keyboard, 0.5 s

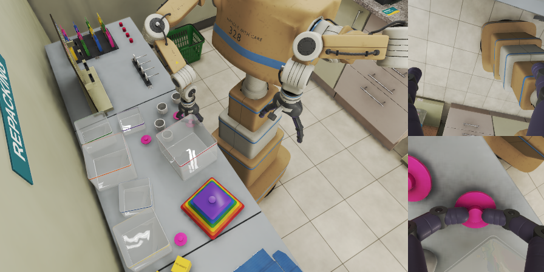R -103 1096 802, 0 100 0, 97 0 -23, 13, tips 0 -16 129, 0 14 129. L 221 774 545, 0 100 0, -73 0 69, 126, tips 0 75 146, 0 -74 147. Base. Camera 1925, -3 83 55, 100 4 0

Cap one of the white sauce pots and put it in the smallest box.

R> a4 r30 w9 e1 x13 thumb 0 2 -1 index 0 -2 -1
